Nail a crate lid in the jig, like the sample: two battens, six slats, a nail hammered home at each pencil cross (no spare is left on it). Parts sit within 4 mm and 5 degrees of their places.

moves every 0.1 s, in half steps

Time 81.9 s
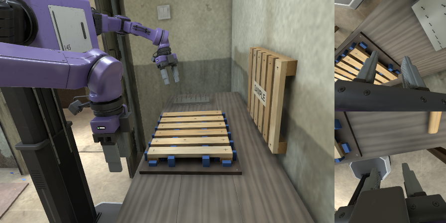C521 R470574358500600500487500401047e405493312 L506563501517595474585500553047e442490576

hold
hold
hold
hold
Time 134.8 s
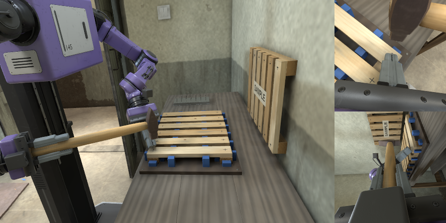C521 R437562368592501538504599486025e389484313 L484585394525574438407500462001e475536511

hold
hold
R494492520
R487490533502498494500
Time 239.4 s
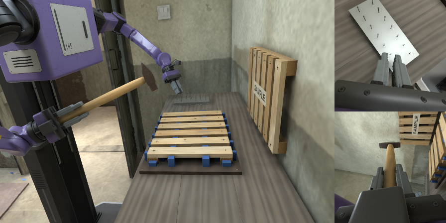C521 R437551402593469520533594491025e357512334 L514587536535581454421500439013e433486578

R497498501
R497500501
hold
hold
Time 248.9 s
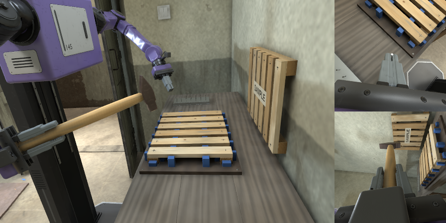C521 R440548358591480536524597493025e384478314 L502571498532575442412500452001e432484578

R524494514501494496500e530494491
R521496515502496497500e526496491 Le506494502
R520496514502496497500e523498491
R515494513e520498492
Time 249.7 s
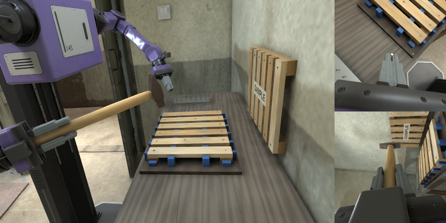C521 R445547362590483540522597492025e391477313 L502571498532575442412500452001e432484578

hold
hold
hold
hold
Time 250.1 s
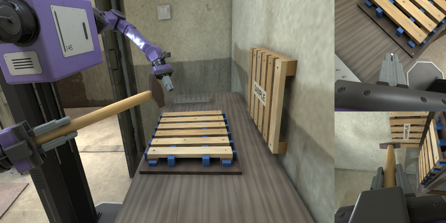C521 R446547362590482540523597492025e392477313 L502571498532575442412500452001e433483578

R485510543502508501500 L490504457500504500500
R470524583499516509500 L483510416502508501500
R458536619497524515500 L475512377502512501500
R452540627496526517500 L473512365502512501500
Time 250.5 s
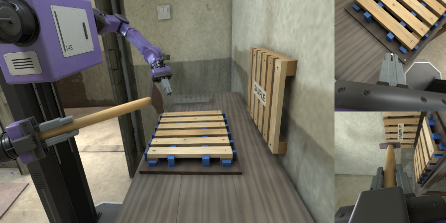C521 R441552374594490532514598488025e391483312 L499572486529575441410500456001e437489577

R454554621495524514500 L474512361500512500500
R460564606497520512500 L474510361501512498500e567608459
R472554573 L474510361501514498500
L472512360503514499500
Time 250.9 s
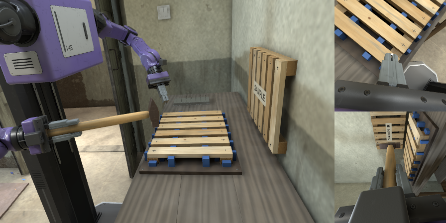C521 R435561389598499521504599485025e389504315 L495574464524576440407500463001e448505571

R493510517 L475512359502514501500
L472512360502514501500e568602411
L474512361502512501500e563594400
L471512362500512500500e559584392
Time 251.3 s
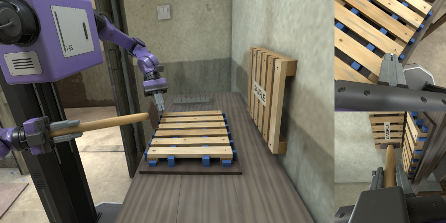C521 R435562390598499522504599485025e389507315 L491576442519577439405500470001e459522558

L472510360501512498500e557572384
L471514362501514498500e553562379
L476526368503512499500e543556380
L480536380502510501500e531548388
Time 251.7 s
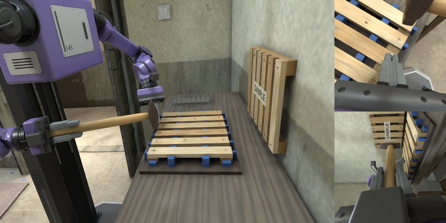C521 R435562390598499522504599485025e389507316 L487579420515577438403500476001e468533540

L487532416500508500500
L493520454
hold
hold
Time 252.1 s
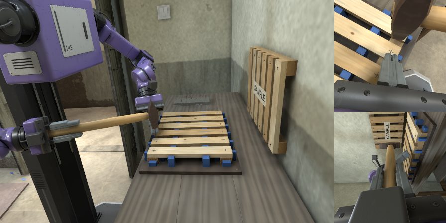C521 R435562390598499522504599485025e389507316 L486583412513577438402500479001e470537529

hold
hold
hold
L503504485503500502500
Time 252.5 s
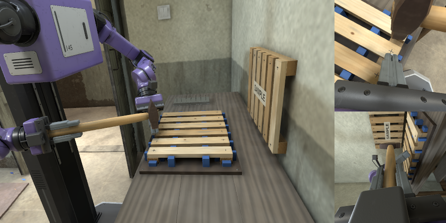C521 R435562390598499522504599485025e389507316 L486583412513577438402500479001e470537529

L505508475506500502500
L505510475
L504510483
L502510494
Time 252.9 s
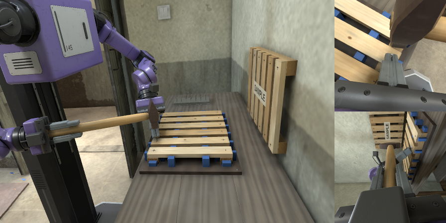C521 R435562390598499522504599485025e389507316 L487585408513579440402500479001e471537525

L498508499
L499508502
hold
hold
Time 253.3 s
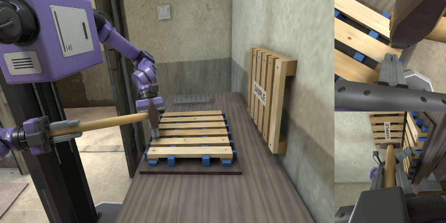C521 R435562390598499522504599485025e389507316 L487585408513578439402500479001e471537525

R500496510503502495500
R499496519505504496500
R499494519
hold
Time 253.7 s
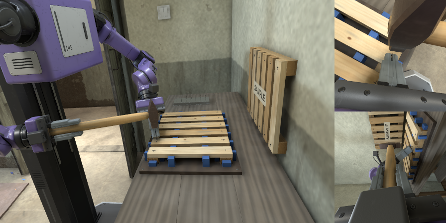C521 R435561392598500520503599486025e388509316 L487585408513578439402500479001e471537525

R501496506503500495500
hold
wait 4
R503496499
hold
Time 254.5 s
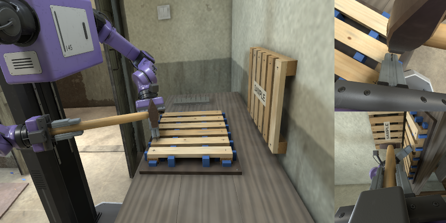C521 R435561393598499520503599487025e388510316 L487585408513578439402500479001e471537525

hold
R501560503e492544516
R499604504e489574531
R498554503501500496500
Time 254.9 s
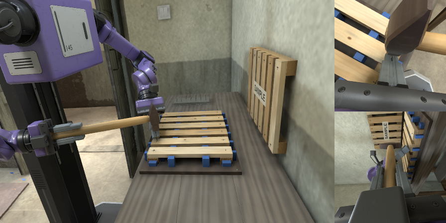C521 R435568393598499520504599487025e388514318 L487585408513578439402500479001e471537525

R501458498
R502422497
R502434497
hold
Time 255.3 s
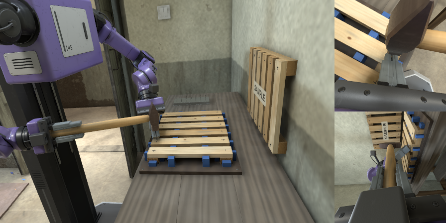C521 R435563393598500520502599487025e388510317 L487585408513578439402500479001e471537525

hold
R500494500
L500506500502500501490
hold
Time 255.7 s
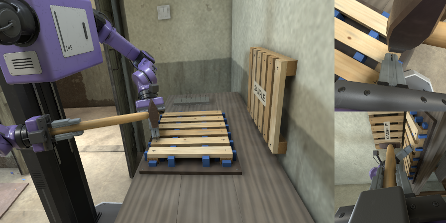C521 R435561393598500520503599487025e388509317 L487585408513578439402500479001e471537525

hold
hold
hold
R501556503499500494500
R498598506
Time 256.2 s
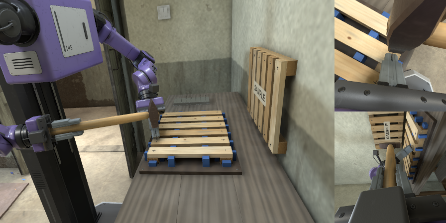C521 R435563393598499520503599487025e388510317 L487585408513578439402500479001e471537525

R499550504
R500460500
R502424497499498502500
R502436497
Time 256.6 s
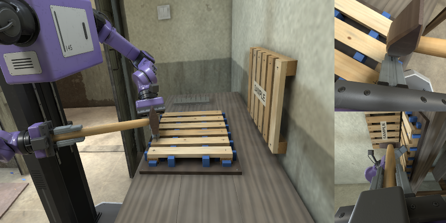C521 R434565393598501520502599486025e388511317 L487585408513578439402500479001e471537525

hold
hold
hold
hold
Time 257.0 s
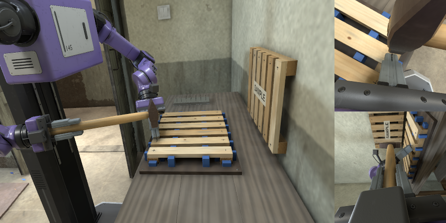C521 R435561393598500521503599486025e388509316 L487585408513578439402500479001e471537525

R496478502505500486500 L499506502502500501512
R491460503507500476500 L499502504
R486446507511500466500 L493478524
R486444507511500466500 L488454550
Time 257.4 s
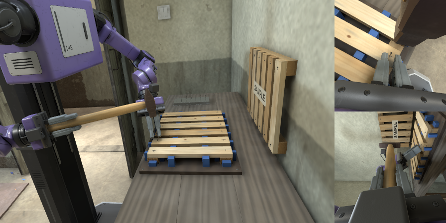C521 R433556393597489520514598489025e388510317 L486584409513579440402500479013e471537525

R490456508508500474500 L483436575e494468576
L481438589e485464586
L485456572
hold
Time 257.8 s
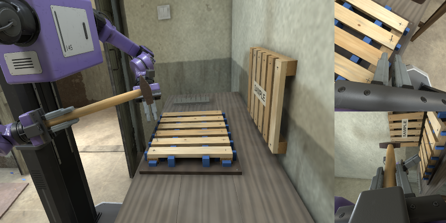C521 R432552394596481520521597491025e388511317 L484575422513579440402500479013e470532537

hold
hold
hold
hold
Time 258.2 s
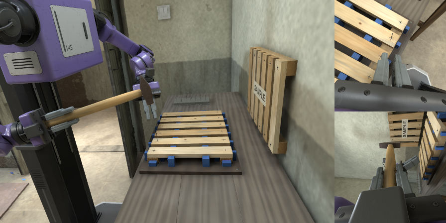C521 R432552394596482520520597491025e388511317 L484574423513579440402500479013e469531539

R507478505499502487500
R514462507496502481500
R515462506
R509500504496500495500e496502499
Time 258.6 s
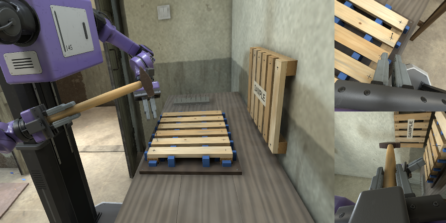C521 R434548395595476520526596489025e388511317 L484574423513579440402500479013e469531539

R502636501489500538500e489532512
R493742500483500571500
R496634499491502538500
R500440500506500477500
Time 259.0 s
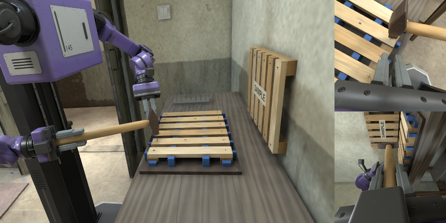C521 R434571395598497520506599484025e387517320 L483574423513579440402500479013e469531539

R502356501509500458500 L500500500
R504374501
R499442502
hold
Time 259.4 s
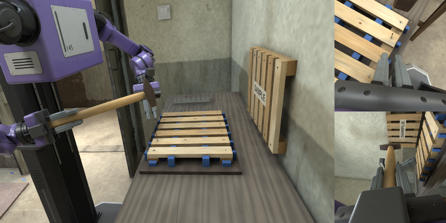C521 R434554395597483520519597487025e388512317 L484574423513579440402500479013e469531539

R498490499503500492500
hold
hold
hold
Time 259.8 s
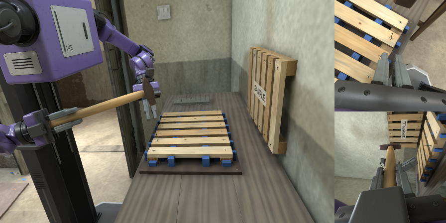C521 R434553395596482520520597488025e388512317 L484574423513579440402500479013e469531539

R481474496502502487500 L509502547500494500500
R463456490505504479500 L519504593500488500500
R462454491 L529506636502484501500
R481494499502502494500 L530508651502482501500e431432620
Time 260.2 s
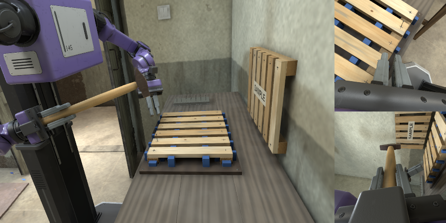C521 R430548393595475518527596489025e387511317 L486575436516579441404500474013e465527549

R525634510491500538500e497534515 L532508655502482501500e425422613
R551738513484500569500 L532510652503482499500
R527614504493500532500 L533508651503482499500
R477402494509498465500 L533508651503480499500
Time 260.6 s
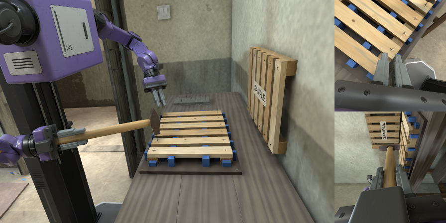C521 R435570395598497519506598484026e387518320 L492576460522580444407500464013e453513566

R455316488514498444500 L532508655502480501500
R469370496510500456500 L531508657502480501500
R515580506495500518500e496526509 L531508657502482501500
R550722512485500568500 L533506653502482501500
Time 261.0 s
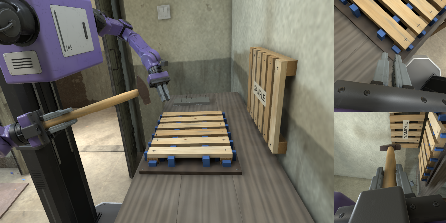C521 R432558394597486519517598486025e387512318 L496578485527580447411500455013e442496575

R525608505493500532500 L534506652502482501500
R478400493509500465500 L536508653503480499500
R454318490514500444500 L535508655503480499500e461434505
R470372494510500456500 L531512654503482499500e470450501
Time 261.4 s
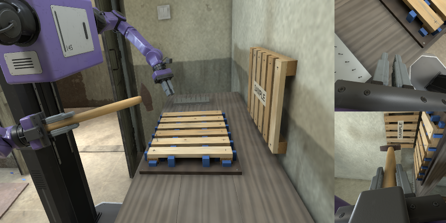C521 R430553394596481519522597488025e387513318 L502579509532581451416500446013e433484578

R515578506496500519500 L526534639502484501500
R550720512485500565500e506562523 L524554613502486501500
R525606505494500530500e499528509 L517550575
R479400495508498464500e492472490 L509534540
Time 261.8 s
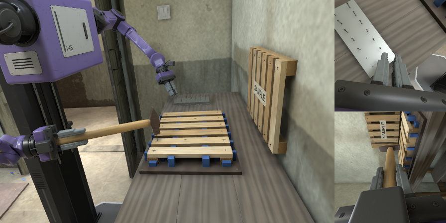C521 R435570395598497520506599484026e387518320 L506586526535582453420500440013e432483578

R455318488514500444500
R468372493510500456500
R515580506496500519500
R550722512487500566500
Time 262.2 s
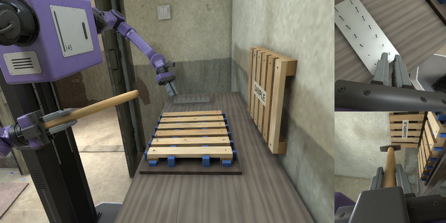C521 R431558394597486519517598487025e386512318 L505587527535581454420500440013e432483578

R530622506494500534500
R485426494506500473500e495478489
R461342490511500452500
R467362495
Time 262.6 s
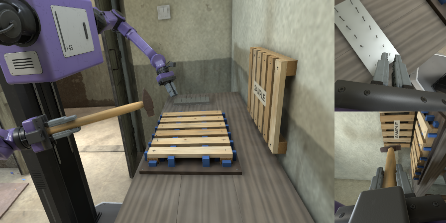C521 R431556394597484520519597487025e386513318 L506587527535582454420500440013e432483578

R484438499
hold
hold
hold
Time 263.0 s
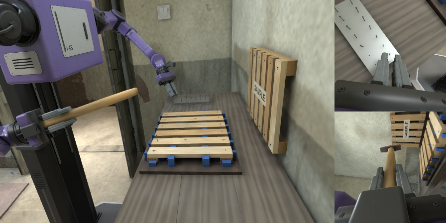C521 R430552394596480520523597488025e386511318 L506587527535582454420500440013e432483578

hold
hold
hold
R489484498501504488500
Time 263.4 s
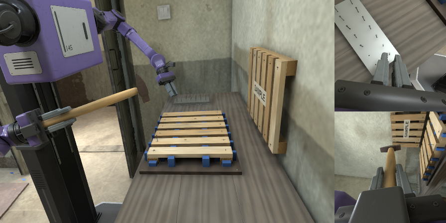C521 R430552394596480520523597488025e386511318 L506587527535582454420500440013e432483578

R481472496501508484500
R481472496
R494504501499504497500
R541638511490500539500
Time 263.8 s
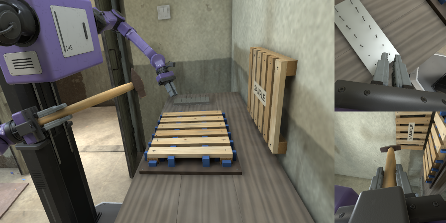C521 R428550394596477516526596487025e385512318 L506587527535582454420500440013e432483578

R572740518483500571500
R536612508493500532500e503530509
R471402492509498465500
R438318484514500444500
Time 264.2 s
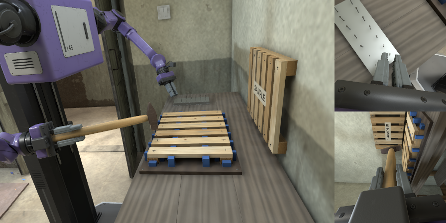C521 R432562394598490517513598484025e386518320 L506587527535582454420500440013e432483578

R457372492510500456500
R522580507496500519500
R568722517485500568500e512564525
R540620508492500536500e504532512
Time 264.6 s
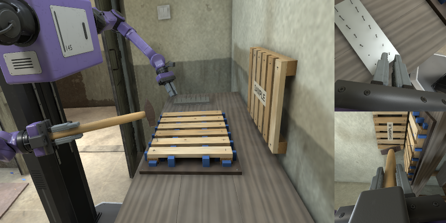C521 R434571395598500517504598482025e386517320 L506587527535582454420500440013e432483578

R480424494506500473500e493476488
R447342486511502452500
R456364490 L497498501
R478438497506500473500
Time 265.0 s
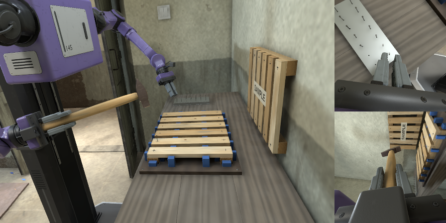C521 R429553394597480517522597486025e385514319 L505587527535582454420500440013e432483578

R496478499
hold
hold
hold
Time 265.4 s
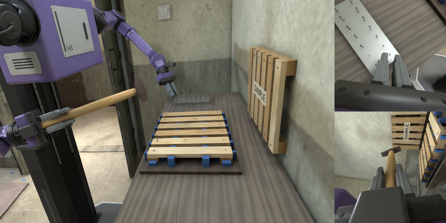C521 R429552394596479517524596486025e385513318 L506587527535582454420500440013e432483578

hold
hold
R539514493512500503500
R577532487523500513500
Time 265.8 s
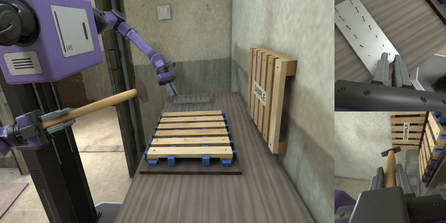C521 R431553393597480517522597489025e386513318 L506587527535582454420500440013e432483578

R610548481531500521500
R623554480536500522500
R626554479536500522500
R621556479534500521500
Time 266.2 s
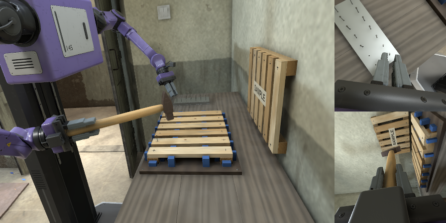C521 R450562390599493514506600506025e390513317 L506587527535582454420500440013e432483578

R599572483530500516500
R572584486522500510500e516544516
R543574493e506544516
R521550497
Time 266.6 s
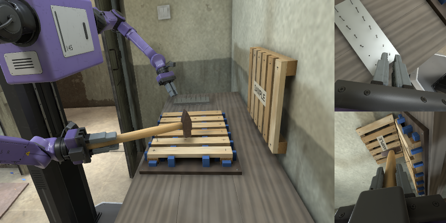C521 R461574388599500514497599516025e393518319 L506587527535582454420500440013e432483578

hold
R502508501502500501510
R500502500500500500505
hold
